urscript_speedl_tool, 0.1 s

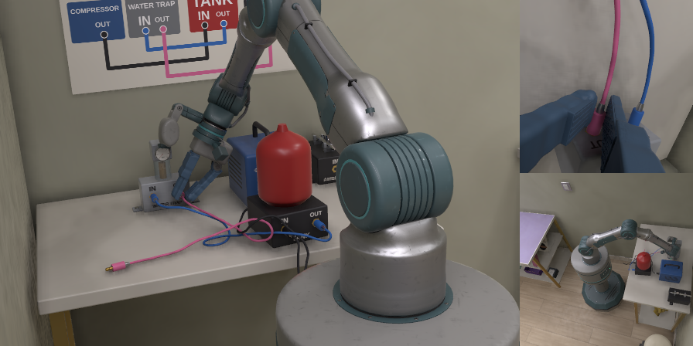R -209 563 1499, -50 85 -17, -82 -53 -23, 12. Base. Camera 606, -2 33 94, 100 5 0

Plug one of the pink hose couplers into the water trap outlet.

speedl(in_tool([0.020, -0.002, 0.002, 0.00, 0.00, 0.00]), a=5)
rq_move(254)
set_base([0.004, 0.002, 0.00])
